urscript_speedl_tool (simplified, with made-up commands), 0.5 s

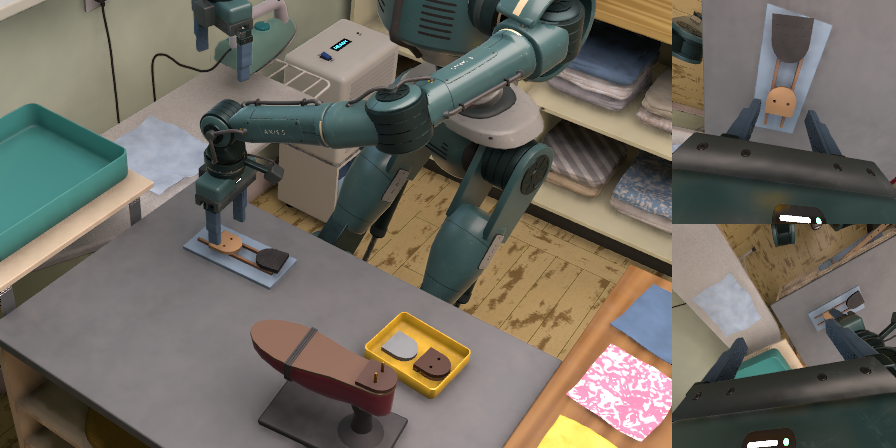R -139 850 1445, 0 100 0, 65 0 -76, 110. L -117 1068 1262, 1 100 -1, -50 0 -87, 62. Camera 1132, 4 64 77, 100 -6 0

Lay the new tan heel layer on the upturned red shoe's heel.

right: speedl(in_tool([0.000, 0.000, 0.000, 0.00, 0.00, 0.00]), a=5)
right: rq_move(0)
left: speedl(in_tool([-0.006, -0.002, 0.015, 0.01, 0.00, -0.01]), a=5)
left: rq_move(110)
